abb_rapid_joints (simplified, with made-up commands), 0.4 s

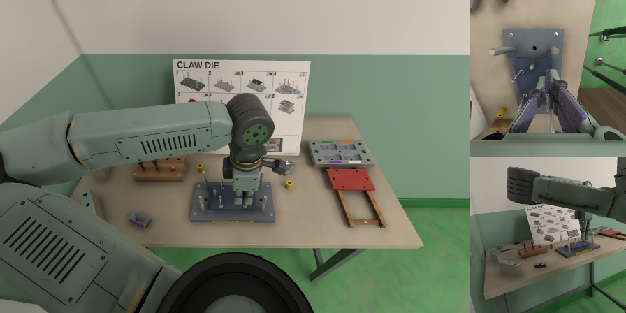R joints -71 105 75 144 69 87 16, 499 -21 82, 0 0 -100, -100 1 0, 4. Torso joints 618. Base. Head 0 49. Camera 234 0 544, 66 0 -76, 0 -100 0
MoveAbsJ [-71.0,104.7,75.0,144.0,69.4,86.9,16.2], v10, fine, tool0;
g_MoveTo 3.8;
Set_torso [618.0];
Set_base [0.0,0.0,0.0];
Set_head [0.1,49.1];

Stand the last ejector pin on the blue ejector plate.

g_MoveTo 18.8;
Set_base [0.1,0.0,0.0];
